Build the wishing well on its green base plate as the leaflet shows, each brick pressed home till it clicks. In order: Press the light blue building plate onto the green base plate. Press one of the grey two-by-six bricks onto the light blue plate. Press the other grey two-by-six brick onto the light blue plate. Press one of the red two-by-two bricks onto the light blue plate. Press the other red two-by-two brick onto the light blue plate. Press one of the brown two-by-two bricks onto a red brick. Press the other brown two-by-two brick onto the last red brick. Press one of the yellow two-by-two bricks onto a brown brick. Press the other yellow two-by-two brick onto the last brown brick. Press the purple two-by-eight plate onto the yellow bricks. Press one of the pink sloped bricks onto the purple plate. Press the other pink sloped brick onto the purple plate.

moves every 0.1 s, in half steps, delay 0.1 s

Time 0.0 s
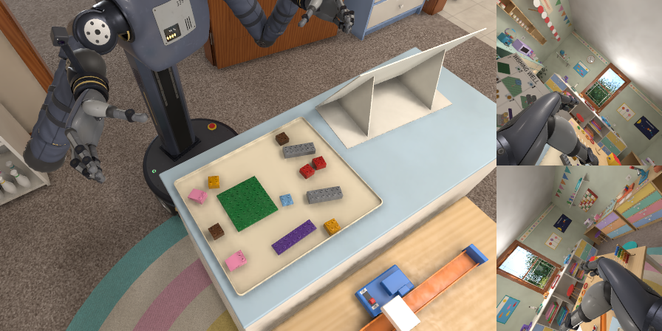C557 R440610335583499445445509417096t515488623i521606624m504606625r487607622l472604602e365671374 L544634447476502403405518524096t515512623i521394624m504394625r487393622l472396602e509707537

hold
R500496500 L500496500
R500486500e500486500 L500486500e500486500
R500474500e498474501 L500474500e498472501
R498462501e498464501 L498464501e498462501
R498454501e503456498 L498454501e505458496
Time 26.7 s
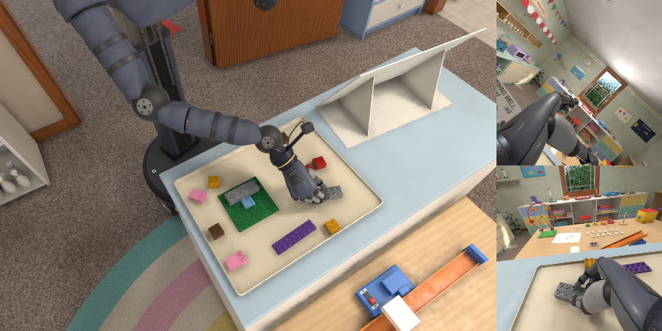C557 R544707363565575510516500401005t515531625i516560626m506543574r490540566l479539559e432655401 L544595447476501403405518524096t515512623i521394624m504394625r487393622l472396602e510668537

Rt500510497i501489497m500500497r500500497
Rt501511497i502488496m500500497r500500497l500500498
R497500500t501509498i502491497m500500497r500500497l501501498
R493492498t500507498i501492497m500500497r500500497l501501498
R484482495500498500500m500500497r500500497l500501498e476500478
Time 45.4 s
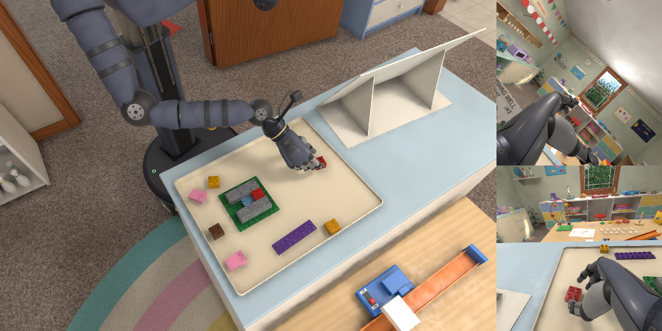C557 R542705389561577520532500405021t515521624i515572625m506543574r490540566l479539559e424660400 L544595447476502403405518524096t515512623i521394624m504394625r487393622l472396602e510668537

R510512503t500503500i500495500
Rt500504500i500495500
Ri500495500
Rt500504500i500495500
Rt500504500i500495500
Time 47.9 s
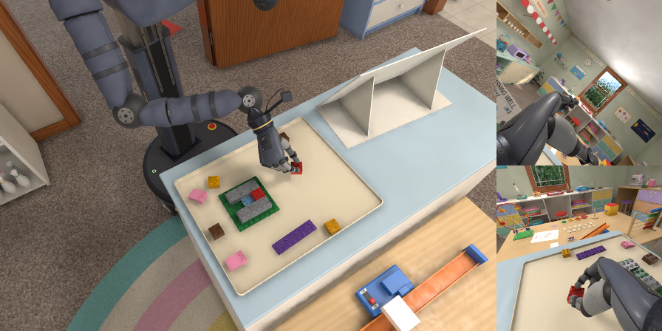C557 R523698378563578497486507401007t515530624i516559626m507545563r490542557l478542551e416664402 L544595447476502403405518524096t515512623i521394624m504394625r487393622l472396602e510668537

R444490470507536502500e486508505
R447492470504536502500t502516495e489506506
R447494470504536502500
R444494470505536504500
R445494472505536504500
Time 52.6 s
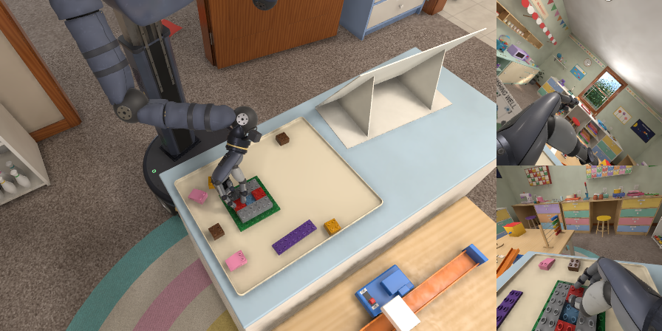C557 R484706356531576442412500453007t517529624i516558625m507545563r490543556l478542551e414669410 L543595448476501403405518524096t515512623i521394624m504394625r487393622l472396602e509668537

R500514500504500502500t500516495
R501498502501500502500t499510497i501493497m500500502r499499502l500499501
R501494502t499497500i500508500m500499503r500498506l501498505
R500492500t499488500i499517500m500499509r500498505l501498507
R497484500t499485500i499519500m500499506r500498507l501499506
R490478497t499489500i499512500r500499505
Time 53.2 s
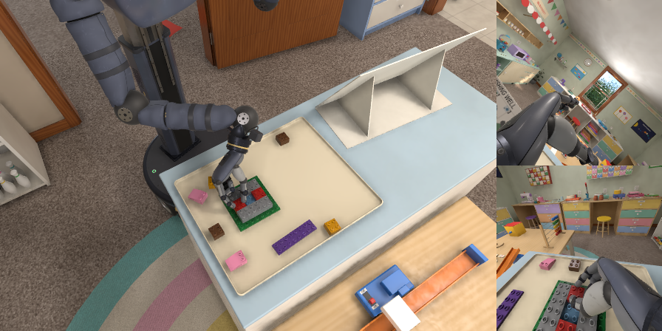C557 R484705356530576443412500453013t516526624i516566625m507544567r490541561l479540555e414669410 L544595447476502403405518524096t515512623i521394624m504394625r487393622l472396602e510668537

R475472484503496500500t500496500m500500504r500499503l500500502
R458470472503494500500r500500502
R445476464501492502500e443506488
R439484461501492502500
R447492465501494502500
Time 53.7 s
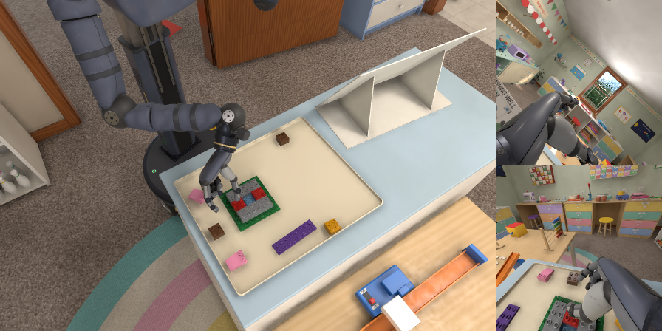C557 R475698351532577445414500449029t515516624i515577625m507544574r490540566l479539559e405669407 L544595447476502403405518524096t515512623i521394624m504394625r487393622l472396602e510668537

R461500472501496502500
R477506480
R489508489500498500500
R495506496
hold
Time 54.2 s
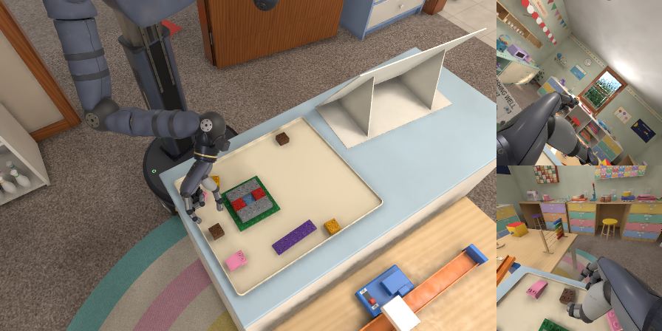C557 R466698344534578448416500446029t515516624i515577625m507544574r490540566l479539559e395669405 L544595447476502403405518524096t515512623i521394624m504394625r487393622l472396602e510668537

hold
hold
hold
R509516488t500505500i500496500
R514532476500502500500
R516536475t500505500i500496500
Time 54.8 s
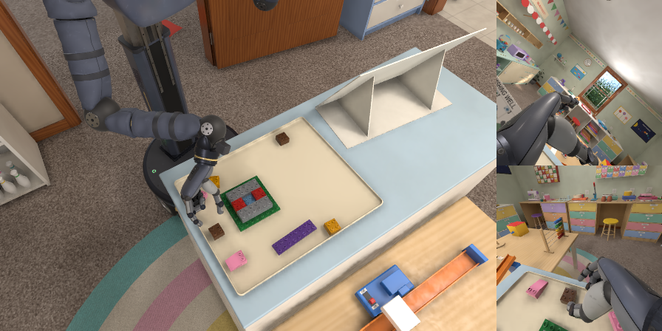C557 R467701342534578447416500446026t515518624i515575625m507544574r490540566l479539559e395669405 L544595447476501403405518524096t515512623i521394624m504394625r487393622l472396602e510668537

R513530480t500504500i500496500
R507520487t500504500i500496500
R505512494t500504500i500496500
R502506496t500504500i500496500
Rt500504500i500496500
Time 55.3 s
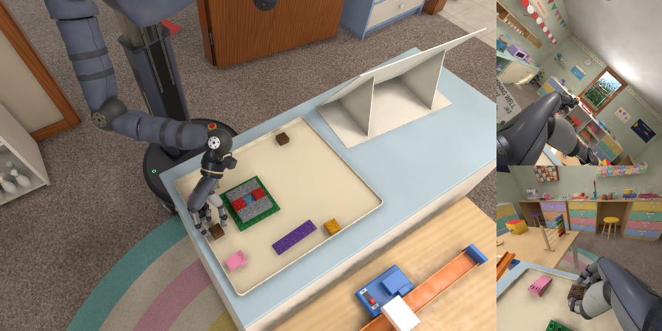C557 R470707338534578447415500447017t515525624i515570625m507544574r490540566l479539559e400669404 L544595447476502403405518524096t515512623i521394624m504394625r487393622l472396602e510668537

Rt500504500i500496500
Rt500504500i500496500
Rt500504500i500496500
Rt499504500i500496500
Rt499504500i500496500
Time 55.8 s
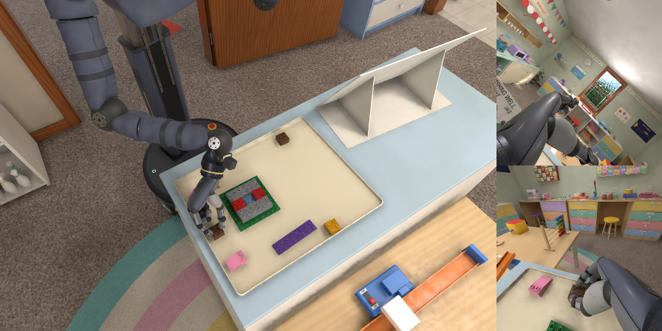C557 R470707338534578447416500447009t516530624i515564625m507544574r490540566l479539559e400669404 L544595447476501403405518524096t515512623i521394624m504394625r487393622l472396602e510668537

Rt500504500i501495500
Rt500502499i500497499
Rt500507498i501493498m500500498r500500498l500500499
Rm500500497r500500497l500500498
Rt500509498i501492498m500500497r500500497l500500497
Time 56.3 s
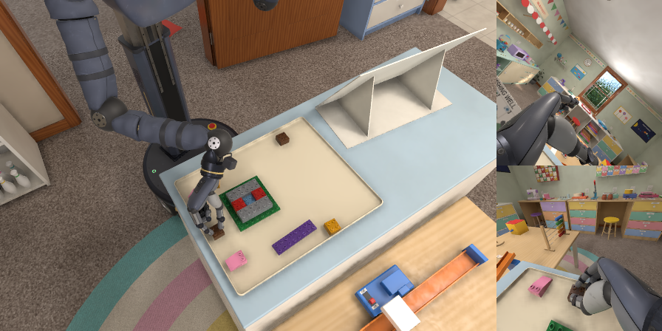C557 R470707338534578447415500447005t515532624i515562626m507544573r490540565l479539559e400669404 L544595447476502403405518524096t515512623i521394624m504394625r487393622l472396602e510668537

R501498502t501510497i502490497m500500497r500500497
R502490503t501511497i502489497m500500497r500500497l501501498
R507478509t501512496i502488496m500500497l501501498e502496493
R521464524499502498500t501513496i502487496m500500497r500501498l500501498
R535454541t501514495i502486495m500500497r500501498l500500498
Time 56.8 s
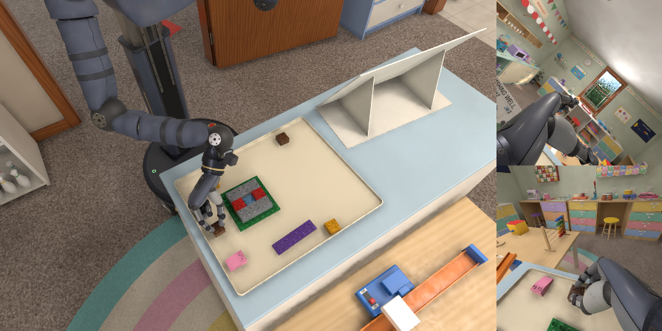C557 R471704339533578447415500447005t515533624i516562626m507544568r490540561l479540555e400668404 L544595447476502403405518524096t515512623i521394624m504394625r487393622l472396602e510668537

R547458554499504498500t501515495i502485494m500500497r500501498l500500498
R551470559t501516495i502483494m500500497r500501498l500501498
R543488553500504500500
R533502540m500501498r500501498l500501498e532500516
R520512525e517500509
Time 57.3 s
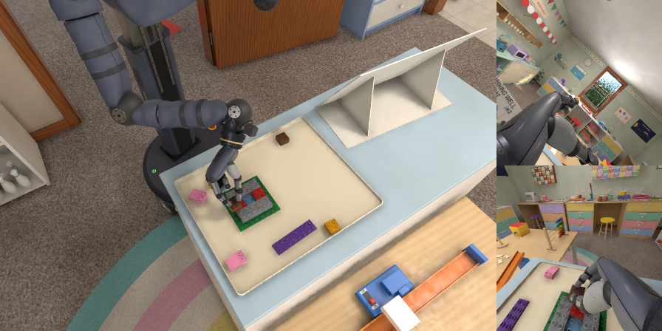C557 R483696354533577446414501449005t515532624i516561626m507544564r490541558l478541552e411669409 L544595447476501403405518524096t515512623i521394624m504394625r487393622l472396602e510668537

R507514509500500497500e505500506
R502510503r499501499
R498504501500500500500
hold
R500500500
hold
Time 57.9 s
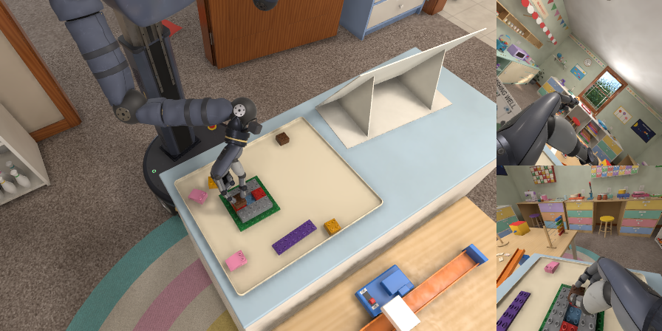C557 R485698356533577446414501450006t515532625i515561626m507545563r490543556l478542551e413669411 L544595447476501403405518524096t515512623i521394624m504394625r487393622l472396602e509668537

hold
R499504498
R500508497502502499500
R500508500
R502504503
R500502503
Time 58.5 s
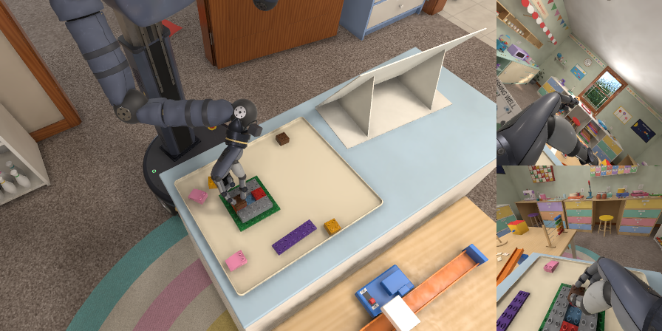C557 R485700356533577446413502450006t515532625i516561626m507545563r490543556l478542551e414669411 L544595447476502403405518524096t515512623i521394624m504394625r487393622l472396602e509668537

R497502502
R496502498
hold
R502500496
hold
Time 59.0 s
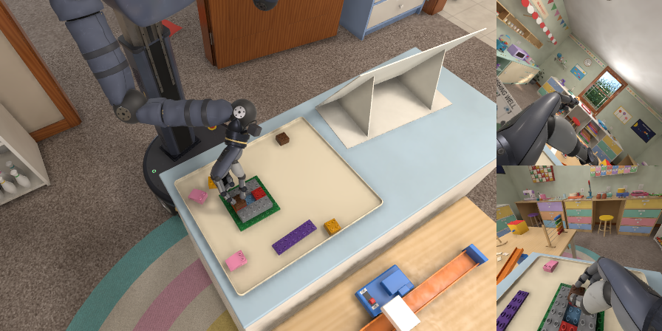C557 R484700356533577446413502450006t515532625i516561626m507545563r490543556l478542551e413669411 L544595447476501403405518524096t515512623i521394624m504394625r487393622l472396602e509668537

R502502499
R501504502
R500512503501500502500
R498522501
R500530500504500502500
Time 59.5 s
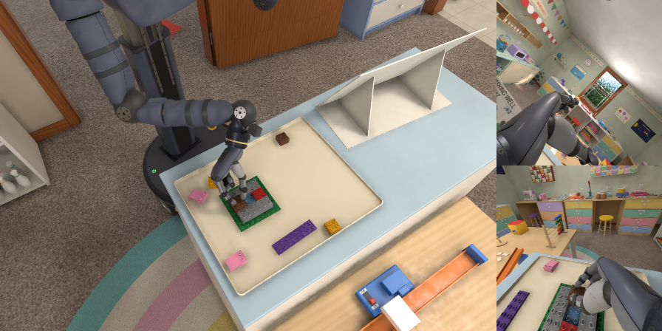C557 R485700356533577446413502450006t515532625i516561626m507545563r490543556l478542551e414669411 L544595447476501403405518524096t515512623i521394624m504394625r487393622l472396602e509668537

R500530500
R500532500
hold
hold
R500514500504500502500t500514495i501487495l500500501
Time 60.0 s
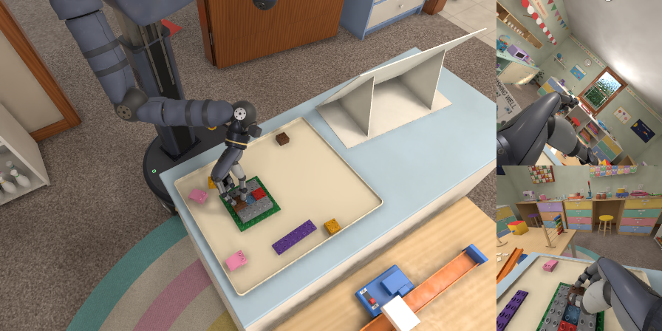C557 R484701356533577445413502451006t517532625i517561625m507545563r490543556l478542551e414669412 L543595448476501403405518524096t515512623i521394624m504394625r487393622l472396602e509668537

R500498500503500500500t499503498i500499498m500498503r500500503
R500494500t499489500i499512500m499499508r501497505l501498505
R500492503500500500500t499484500i499516500m499499509r500498505l501497507
R501486507500498500500t499483501i499515501
R503482510500494500500t499492500i499507500m500499503r500500502l500499504
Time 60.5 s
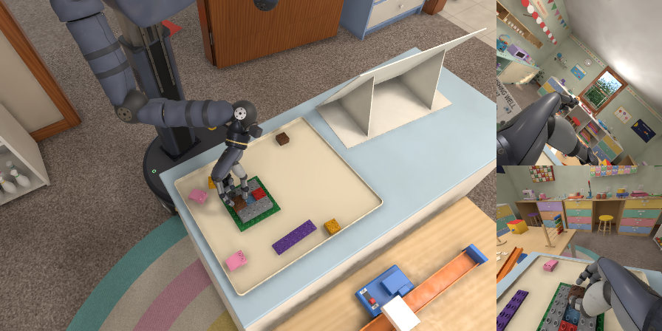C557 R484701356532578446413502450018t516524624i516571625m506544570r490540561l479540556e414670412 L544595447476502403405518524096t515512623i521394624m504394625r487393622l472396602e510668537

R507484515500486500500t500498500m500500502r500500502e484502492
R510486523500478500500r500500502e475504491
R514488532500470500500i500499500r500500502e471504495
R518488539500466500500r500500502e468504497
R517490542500464500500r500500502e466504496
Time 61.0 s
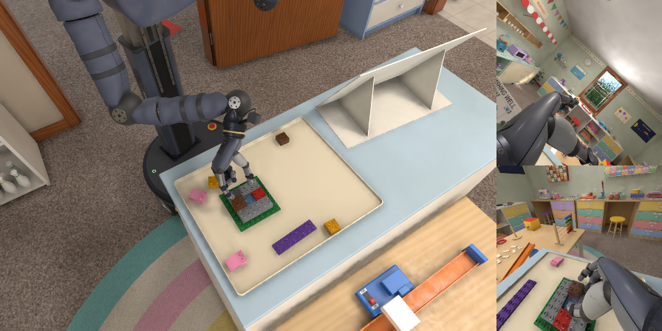C557 R487696362541578452423502437029t515516625i515578625m506543574r490540564l478539559e409670410 L544595447476502403405518524096t515512623i521394624m504394625r487393622l472396602e510668537

R519492541500464500500e467502493
R519494538500464500500
R518496539500464500500
R519496544500462500500
R519496541499464498500
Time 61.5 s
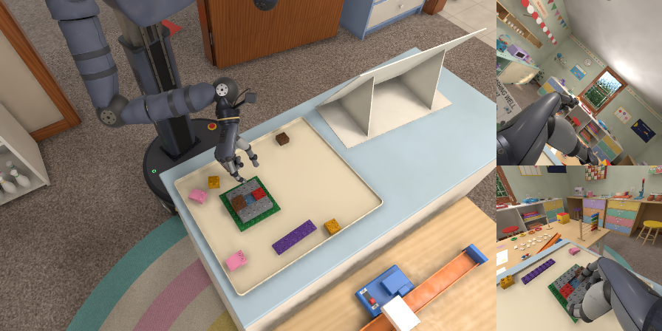C557 R493694374555578469449501414029t515516625i515577625m506543574r490540566l478539560e401671409 L544595447476502403405518524096t515512623i521394624m504394625r487393622l472396602e510668537

R519498541499464498500
R521500540500464500500e480492480
R521500540500464500500
R521498540500464500500
R521500540500464500500
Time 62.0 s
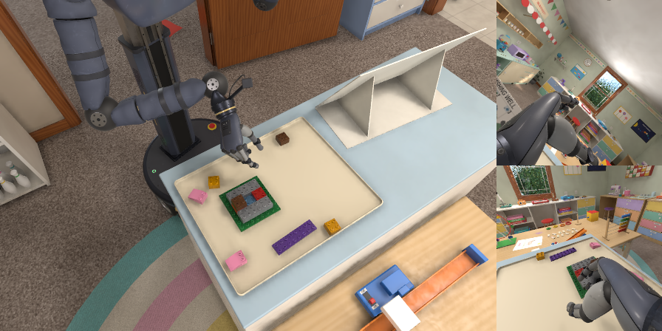C557 R499694386562577488481501402029t515516625i515577625m506543574r490540566l478539560e395669405 L544595447476501403405518524096t515512623i521394624m504394625r487393622l472396602e510668537

R522502541500464500500
R522504538500464500500
R522504538500464500500e496486475
R522504538500464500500e499484473
R522506538500464500500
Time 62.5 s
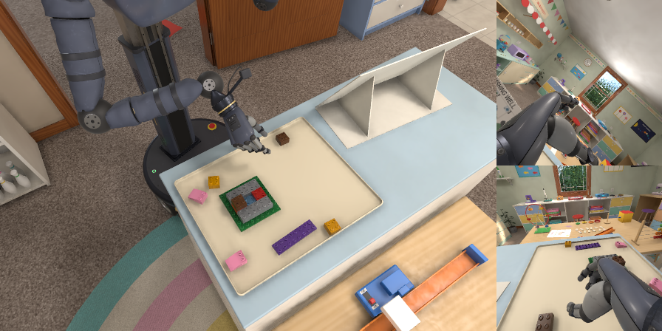C557 R505694398562578510516500401029t515516625i515577625m506543574r490540566l478539560e393667401 L544595447476501403405518524096t515512623i521394624m504394625r487393622l472396602e510668537

R521508534500466500500
R518510529500470500500
R516508523500476500500
R512510516500482500500
R509510511500490500500
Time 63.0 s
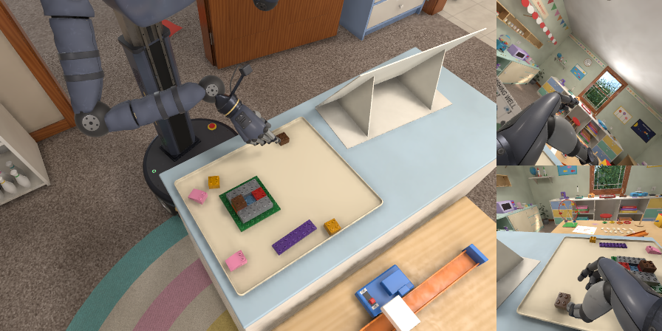C557 R511697408556578527544500410029t515516625i515577625m506543574r490540566l478539560e394664396 L544595447476502403405518524096t515512623i521394624m504394625r487393622l472396602e510668537

R505508506500496500500
R502506503500498500500
hold
R500500500
hold
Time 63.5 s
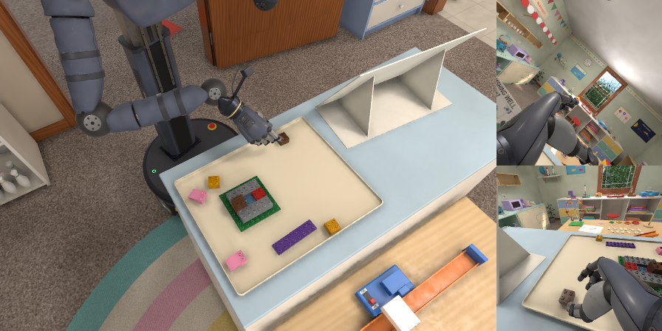C557 R512699409555578530548500413029t515516625i515577625m506543574r490540566l478539560e395664396 L544595447476502403405518524096t515512623i521394624m504394625r487393622l472396602e510668537

hold
R512516509t500505500i500495500
R522532516e521508514
R525536516500498500500t500505500i500495500e524508514
R521530511t500505500i500495500
R515522509t500504500i500495500
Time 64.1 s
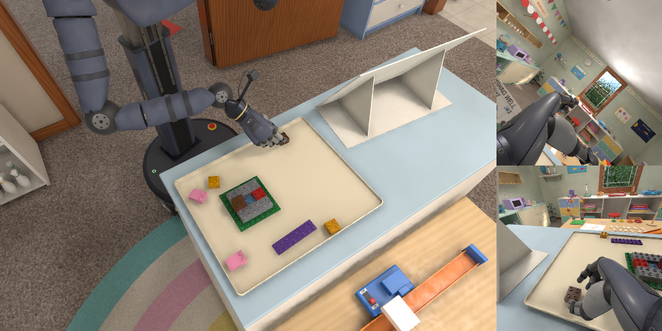C557 R516705412554578531549500413021t515521625i515572625m506543574r490540566l478539560e399665398 L544595447476502403405518524096t515512623i521394624m504394625r487393622l472396602e510668537

R508512504t500505500i500495500
R504504502t500505500i500495500
Rt500505500i500495500
R500500500t500505500i500495500
Rt499505500i500495500
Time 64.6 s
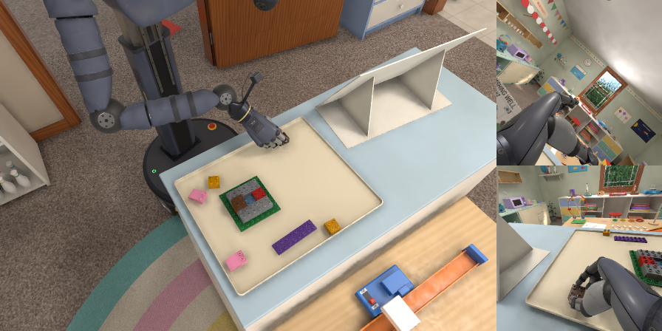C557 R518707413554578531549500413010t515529625i515565626m506543574r490540566l478539560e401666400 L544595447476501403405518524096t515512623i521394624m504394625r487393622l472396602e510668537

Rt499505500i500494500
Rt500503500i500498500
Rt501506498i501494498m500500499r500500499
Rt501507497i502492497m500500497r500500497l501501498
Rt500509497i501490497
Rt500510497i501489497m500500497r500500497l501500497
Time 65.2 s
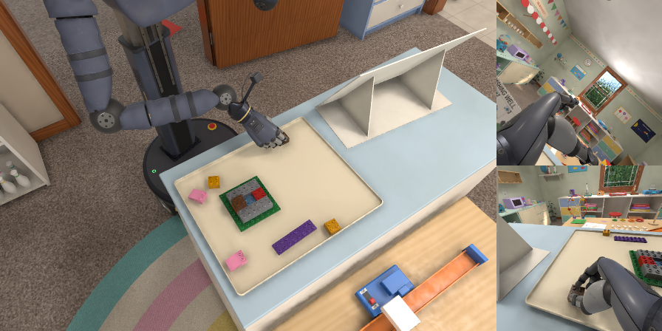C557 R518707413554578531549500413005t516532625i516561626m506544573r490540565l479539559e401666400 L544595447476502403405518524096t515512623i521394624m504394625r487393622l472396602e510668537

Rt500512497i501488497m500500497r500500497l500500498
Rt501513497i502487496m500500497l500500498
R499500498t501514496i502486495m500500497r500501497l500501498
R496492495t501515496i502485495m500500497l500501498
R496484488t501517495i503484494m500500497r500501498l500501498
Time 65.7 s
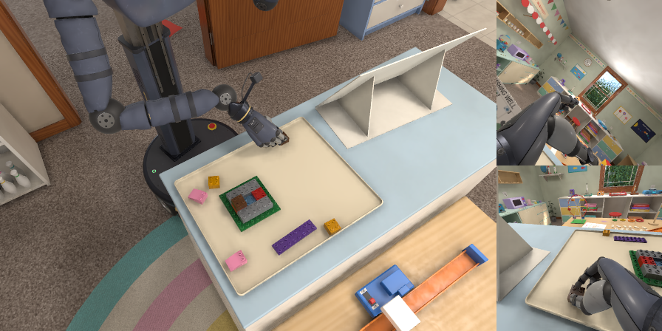C557 R518707413554578531549500413005t515532625i515560626m506544568r490541560l479540555e401666400 L544595447476501403405518524096t515512623i521394624m504394625r487393622l472396602e510668537

R488476469t501518494i503483494m500500497r500501498l500501498
R481472449
R472470431502500499500m500501498r500501498l500501498e468466449
R468472416
R465478409
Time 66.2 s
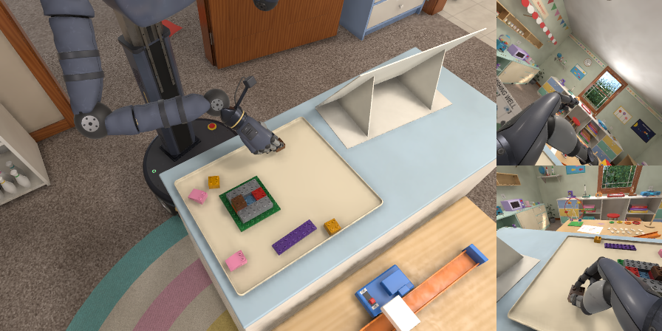C557 R513700400555578531549500413005t515532625i516561626m506545564r490542557l478541552e396661392 L544595447476501403405518524096t515512623i521394624m504394625r487393622l472396602e510668537

R465480409
R464484411t502518494m500500499r499501499
R466488410503498500500e467450457
R468494416e473452462
R471498426500500500500e478462474
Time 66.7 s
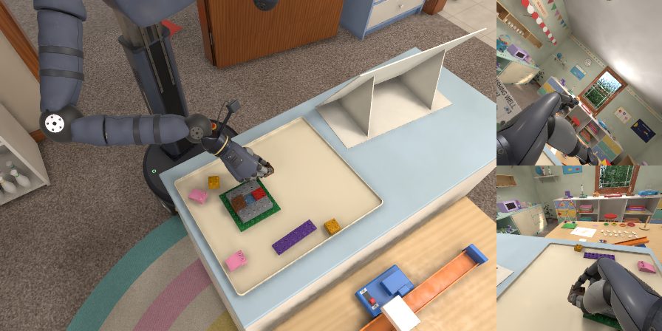C557 R503696375555577532550501413005t515532625i516561626m506545563r490543556l478542551e385649380 L544595447476501403405518524096t515512623i521394624m504394625r487393622l472396602e510668537

R477506444e484474482
R483508458
R490512475
R496512488
R498508497
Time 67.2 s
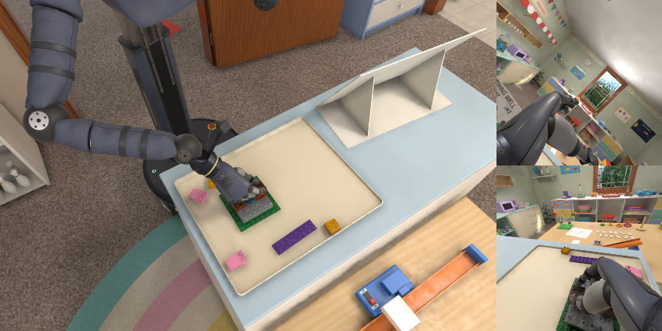C557 R498698363555577532550501413005t515532625i516561626m506545563r489543556l478542551e381643375 L544595447476502403405518524096t515512623i521394624m504394625r487393622l472396602e510668537

hold
hold
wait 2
R501504502
R501510502500498500500
R500510500
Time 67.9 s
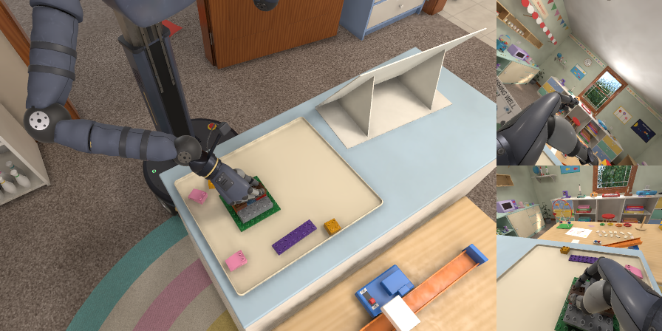C557 R498699362555577532550501413005t515532625i516561626m506545563r489543556l478542551e381643376 L544595447476502403405518524096t515512623i521394624m504394625r487393622l472396602e510668537

R497504500
R497502500
R498502497
R501502494
R503502498
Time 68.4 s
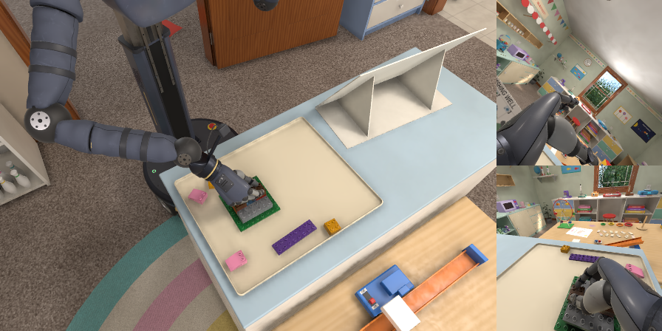C557 R498700362554577533550501414005t515532625i516561626m506545563r489543556l478542551e381643376 L544595447476501403405518524096t515512623i521394624m504394625r487393622l472396602e510668537

hold
R502500503
R502502503
R498504501
R497512500
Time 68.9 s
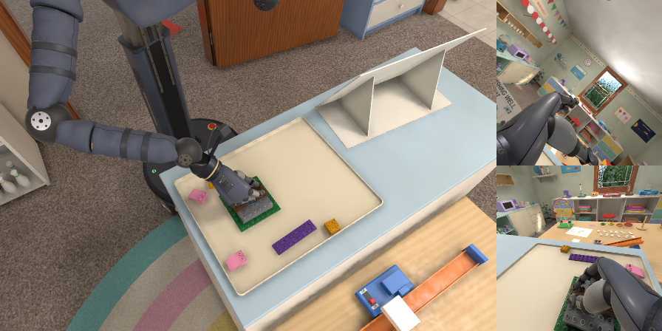C557 R498700362554577533550501414005t515532625i516561626m506545563r489543556l478542551e382643376 L544595447476502403405518524096t515512623i521394624m504394625r487393622l472396602e510668537

R498522501500500503500
R498530501498500504500
R500534500
R498532501
hold
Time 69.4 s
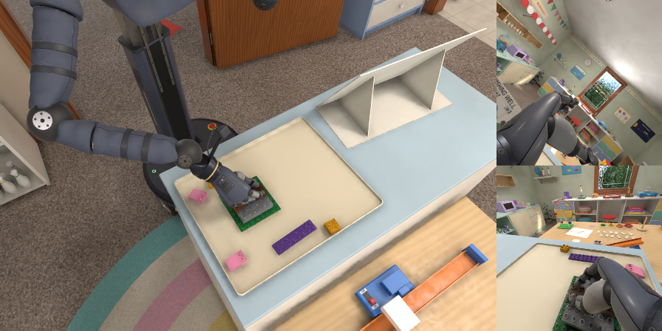C557 R498701362555577532551499414006t517531625i516560626m506545563r489543556l478542551e383644377 L543595448476501403405518524096t515512623i521394624m504394625r487393622l472396602e510668537

hold
R500514503t499516495i501486495m500500501
R500498503502502503500t499504498i500499498m500500502r500498504l501498502
R500494503t498490499i499512499m500500506r501496505l501498506
R498492501502500499500t499485500i499516500m500499506r500499505l501498507
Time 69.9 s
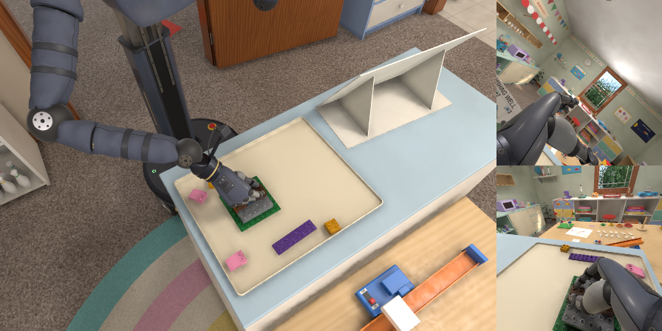C557 R498701362554578532550500414006t516532625i516561626m506545564r490542557l478541552e382644376 L544595447476501403405518524096t515512623i521394624m504394625r487393622l472396602e510668537

R497486502t499483500i499516500r500500503
R491480505500504500500t500491500i500508500m500500502r500500502l500499502
R472476509501510502500t500497500i500502500m500500505r500500502l500500502
R449476516500516503500r500500502e449496512
R430480524498524501500t500501500r500500502e433500521
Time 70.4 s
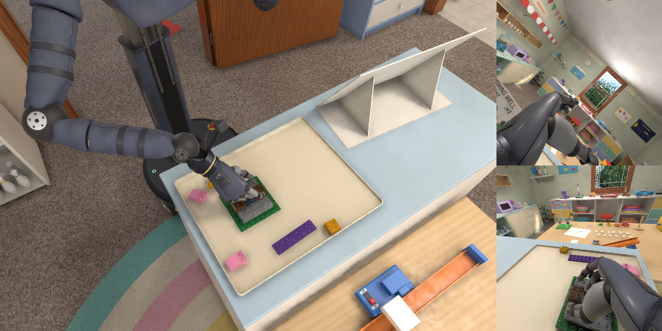C557 R495697363555578531547501412030t515516624i515578625m506544571r490540563l479539559e378644377 L544595447476501403405518524096t515512623i521394624m504394625r487393622l472396602e510668537

R414486529498528501500r500500502e424502529
R408494531498528501500e423498532
R412500530498528501500e429494532
R421508528500526500500e440494531
R430512524500522500500
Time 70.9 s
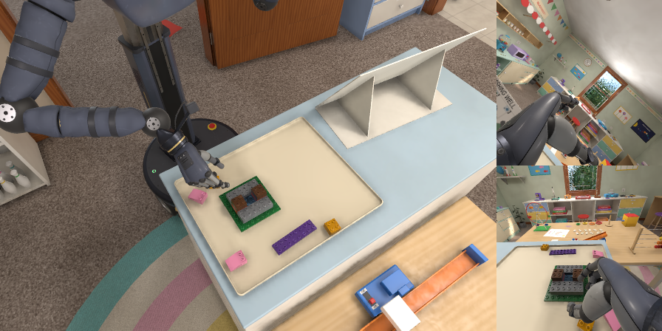C557 R473694370560579515523500403029t515516624i515577625m506544574r490540566l479539560e358643384 L544595447476501403405518524096t515512623i521394624m504394625r487393622l472396602e510668537

R445516520498518501500
R461516515498514501500
R477516510501508502500
R491514505
hold
